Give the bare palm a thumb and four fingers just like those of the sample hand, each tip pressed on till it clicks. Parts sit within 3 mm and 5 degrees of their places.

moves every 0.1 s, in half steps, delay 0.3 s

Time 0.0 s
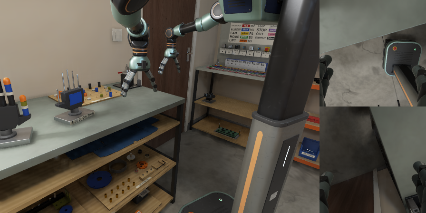C521 R521558568500600500413500450126t500425646i512574647m488574647e582471524 L482558448500600500587500550126t500575645i512426647m488426647e481474373

R506496498 L502498498
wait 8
R508498500500502500500t500501500i500499500m500499500 L506498498
R527506517500512500500t500509500i500491500m500491500e514526504 L520506493502502500500
R547516536498524502500t500512500i500488500m500488500 L536514491502504498500
R564522550498530502500t500511500i500489500m500489500 L546518488502506498500
R570522554498532500500t500508499i500490499m500490499 L552520486502506498500
R564520544498532502500t500506500i500489500m500489500 L555522484504506498500
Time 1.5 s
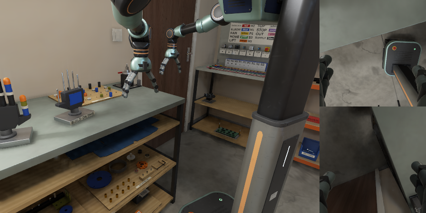C521 R525560571500600499409500458115t500433646i512565647m488565647e585476524 L485560447501600501587499549126t500575645i512426647m488426647e484477371

R551516530498530502500t500506500i500489500m500489500 L559522484504504498500
R528520501494532506500t500506500i500488500m500488500 L563520482
R509516484492534508500t500507500i500489496m500489496 L567516480502502500500
R522520485492536508500t500508500i500489491m500489491 L567512478
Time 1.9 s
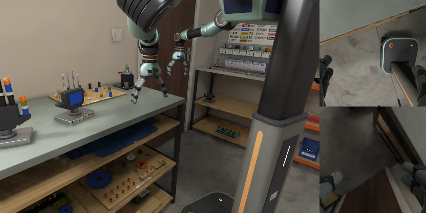C521 R538565581499600498402498479093t500442646i512552647m488552647e592482528 L496565445502600503589497545126t500575645i512426647m488426647e496486366

R542518505496536506500t500509500i500487485m500487485 L565510480
R561522516496536504500t500509497i500489488m500489488 L563506480500498502500
R567520520496536502500t500509493i500490493m500490493 L561500478498496502500
R571518518498536500500t500509489i500490497m500490497 L551496478496494502500
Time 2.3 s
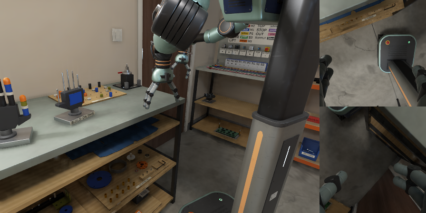C521 R542569580492600494400493505067t500451646i512536638m488536638e597492525 L510568440503600504590496544126t500575645i512426647m488426647e517495360

R577518515498538500500t500512487i500494499m500494499 L545496478496494502500
R578514509498538500500t500510490i500494499m500494499 L537494481496494502500
R582512507498538500500t500508495i500495500m500495500 L533492481496494502500
R586510503500538500500t500506498 L522494487496496502500
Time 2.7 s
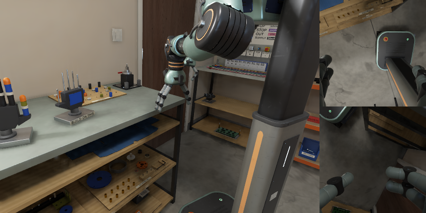C521 R556574584490599494405492531042t500465635i512524631m488524631e607502523 L521568436501600502588498547126t500575645i512426647m488426647e539498358

R590508501500538498500t500505500
R592504495500538498500t500507500
R594498489500538498500t500505499i500498499m500498499
R597492481502538498500t500503500i500499500m500499500
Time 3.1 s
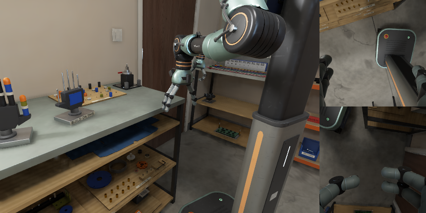C521 R574576585489599497418493557028t500474629i512520631m488520631e620511518 L525567433500600500587500550126t500575645i512426647m488426647e551497359

R599484473502536496500t500502499i500497499m500497499
R599478463502534496500t500506497i500495498m500495498
R596472453502534496500t500501500i500501500m500501500
R586466443502530496500
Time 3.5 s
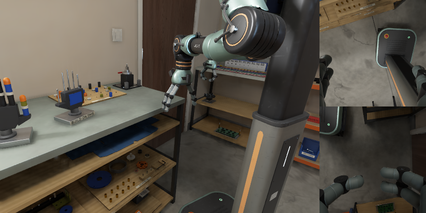C521 R594575581490600501436493577022t500479629i512518630m488518630e637518511 L525567433500600500587500550126t500575645i512426647m488426647e551498359

R578460435502526494500t500498502
R566458432500520494500
R554460434500516496500
R542464439500512496500
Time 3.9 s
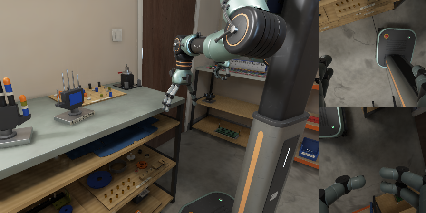C521 R611569572493600505453493588020t500481629i512518630m488518630e653521503 L525567433500600500587500550126t500575645i512426647m488426647e551498359

R530472451498508496500
R515484473498504498500
R504494490
hold
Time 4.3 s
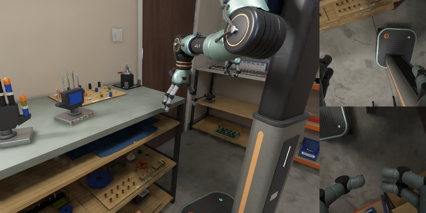C521 R622560558497600506463494593021t500480630i512519630m488519630e672519494 L525567433500600500587500550126t500575645i512426647m488426647e551498359

hold
hold
B500499503
B501498509
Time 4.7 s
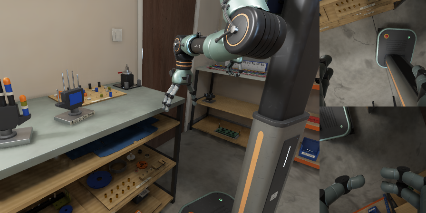C521 R623560556498600505464495593021t500480630i512519630m488519630e673518493 L525567433500600500587500550126t500575645i512426647m488426647e551498359

B502497517
B503497524
B503496530
B504494537
